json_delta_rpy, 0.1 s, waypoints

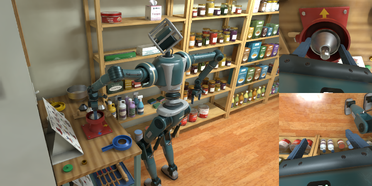R -4 -449 756, -1 0 -100, 0 100 0, 110. L 237 539 912, -1 1 -100, -87 49 1, 80. Base. Camera -936 1218 1751, 65 -62 -45, -69 -72 0

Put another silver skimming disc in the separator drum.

{"right": {"position": {"x": -0.1, "y": 0.1, "z": 0.3}, "rotation": {"roll": -0.2, "pitch": -0.3, "yaw": -0.1}}, "left": {"position": {"x": 0.0, "y": 0.0, "z": 30.0}, "rotation": {"roll": 0.0, "pitch": 0.1, "yaw": 0.2}}, "base": {"forward": 0.6, "left": 0.3, "turn_left": 0.0}}
